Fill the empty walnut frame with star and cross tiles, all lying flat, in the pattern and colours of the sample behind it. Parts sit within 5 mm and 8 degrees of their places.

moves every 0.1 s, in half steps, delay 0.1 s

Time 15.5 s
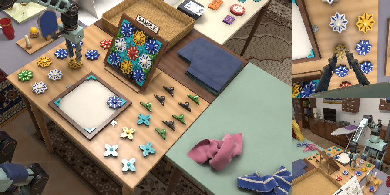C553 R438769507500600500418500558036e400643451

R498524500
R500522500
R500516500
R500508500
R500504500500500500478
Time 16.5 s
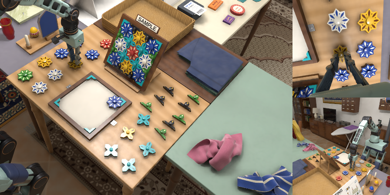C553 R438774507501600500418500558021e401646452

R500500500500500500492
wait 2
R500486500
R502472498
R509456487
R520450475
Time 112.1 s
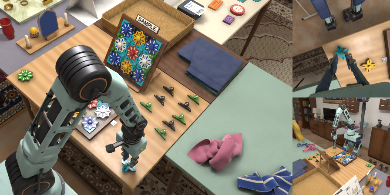C553 R508769375500600500429500571028e478619353

R500522500
R500516500
R500508502
R498504500500500500480
hold
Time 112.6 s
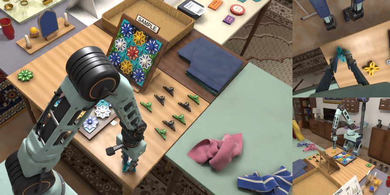C553 R508774375500600500429500571028e482622356

R500498500
hold
hold
hold
R500488500500500500495
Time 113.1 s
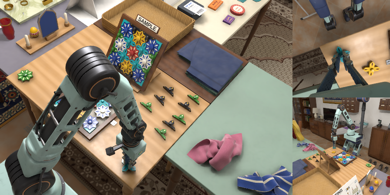C553 R508774375500600500429500571013e482622356

R498474502
R491458513
R480450527
R461454551
R446468570
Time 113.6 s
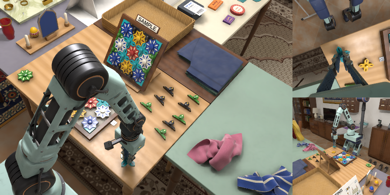C553 R506766378500600500429500571013e475618353

R437484582
R435494586502502502500
R433500586
R434502588e486510539
R433504586e487514543
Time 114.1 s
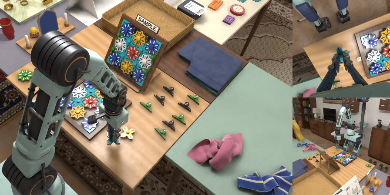C553 R490761400500600500430500572013e465617361

R435506586e483516547
R435508586e481520551
R435510584e481524551
R445512574
R454512561
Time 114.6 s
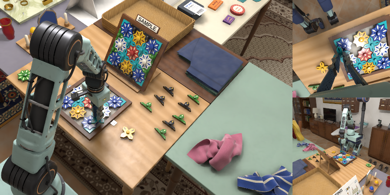C553 R472763424500600500430500572013e460622375

R467510542502502500500
R482506525
R493502512
hold
hold
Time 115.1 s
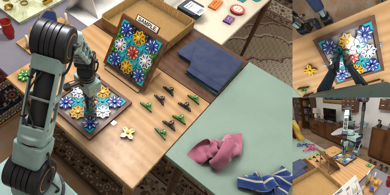C553 R464766435501600500431500572013e457626382

hold
hold
R498506500
R498512500
R500516500
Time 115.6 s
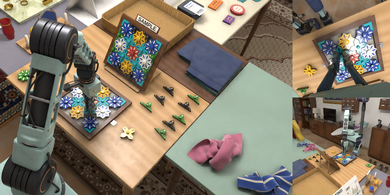C553 R464767435500600500431500572013e457626383

R500520498
R500520498
R500520500
R500514500
R500510500
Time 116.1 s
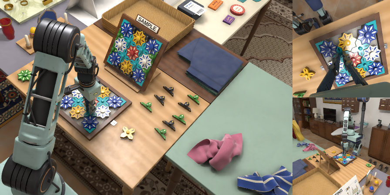C553 R464772435500600500431500572013e458629385

hold
hold
hold
R500500500500498500510
R500500500500498500507
hold
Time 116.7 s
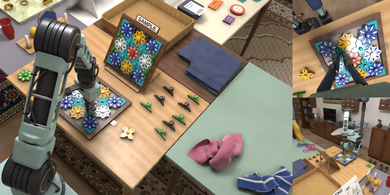C553 R464773435500600500430500572017e458629386

hold
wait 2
R500490500
R502478500500502500500
R514464503500506500500
R532458506500510498508
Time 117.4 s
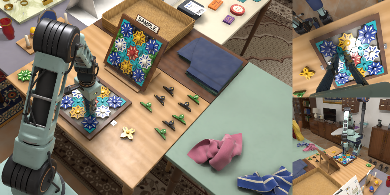C553 R464770435500600501431500572020e457628385

R563462510504516496500
R587472514506522496500
R603486515504528494500
R607496517503530492500
R607500517505530492500
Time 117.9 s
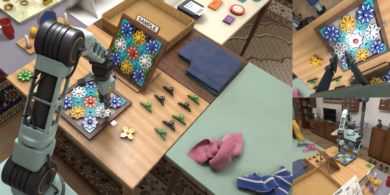C553 R483762437504600503444500583028e461626380

R607500517505530492500
R607502517503530492500
R605500519503528490500
R605500519503528490500
R607500519503530490500
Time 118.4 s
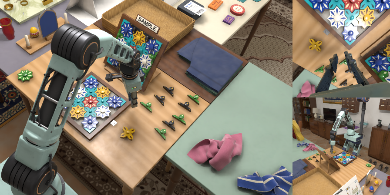C553 R512762442513599504469500595028e469632385

R607502519503530490500
R607502519501530490500
R607502519501528490500
R605506519501528488500
R605512517501530488500
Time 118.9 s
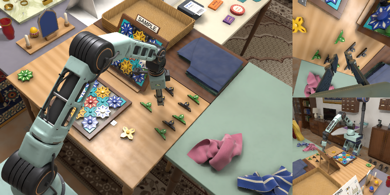C553 R542762447521598500497500600028e478645393

R603516519501528490500
R591518518499524492500
R577518515499520492500
R553514511500514494500
R532508506502508494500
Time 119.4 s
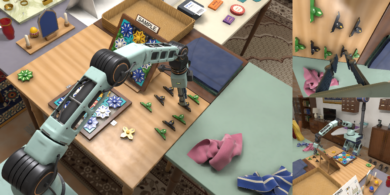C553 R568766451528596493522501598028e489667400

R516504503502504496500
hold
hold
hold
hold
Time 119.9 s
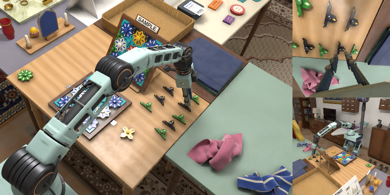C553 R572768452530595492526500596028e491672400

hold
R500506500
R500514500
R500522500
R502524502
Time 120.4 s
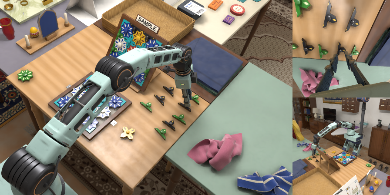C553 R572769452530595492526500597028e491673400

R502522500
R500518500
hold
R500504500
R500502500500500500480
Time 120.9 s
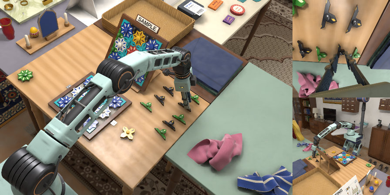C553 R572774452530595492526500597028e492676401

hold
hold
hold
hold
hold
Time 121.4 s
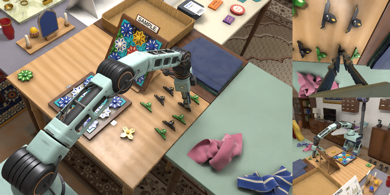C553 R572774452530595492526500597013e492676401

R500500500500500500495
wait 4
R500486500
R498472498500498500500
R490456495500490500500
R479450491500480500500
R463452486500462500500
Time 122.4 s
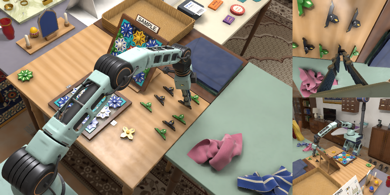C553 R571767451531595494521500598013e490670400

R447466481498446500500
R437482482498438500500
R433494486498436502500
R433500488500434502500e504440444
R433500492500434502500e514452443
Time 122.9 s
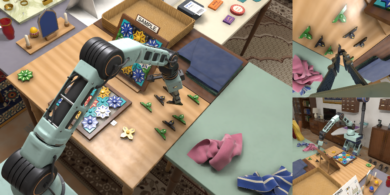C553 R555761447530595510467500595013e484646390

R433500494500434502500
R436500498498434502500
R436500502498434502500
R436500504500434502500
R438500506500434500500
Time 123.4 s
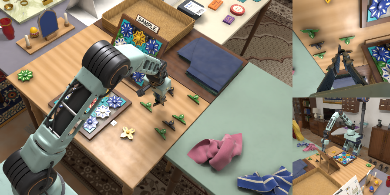C553 R537761447518595525418500557013e488636376

R436500508500434502500
R435502510500434502500
R439502512500434502500
R439500514500434500500
R439500516500434502500
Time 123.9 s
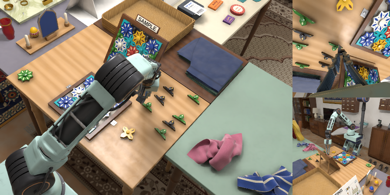C553 R520761450500595531400500497013e496637366

R437500518500432502500
R439502520500434500500
R437504520500434500500
R437506522500434500500
R437510524500434500500
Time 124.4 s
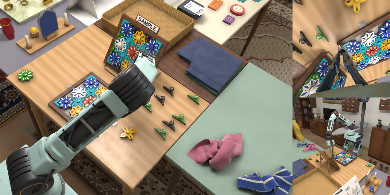C553 R503761455481595524421500438013e504645366

R439512522500436502500
R447514519500444500500e512548533
R455512519500454500500e504540534
R467510514500468500500
R480506507502480500500
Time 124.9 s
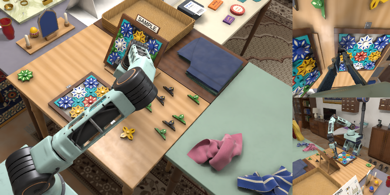C553 R488765461471595511463499407013e507657375

R492504503502490500500
hold
hold
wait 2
R498506500
R494512498
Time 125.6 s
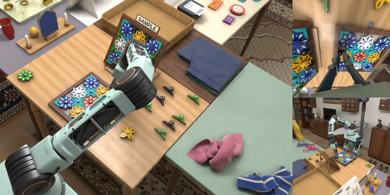C553 R487766462471595510469500405013e507659377

R494518498
R498520500
R500522500
R500520500
R500516500
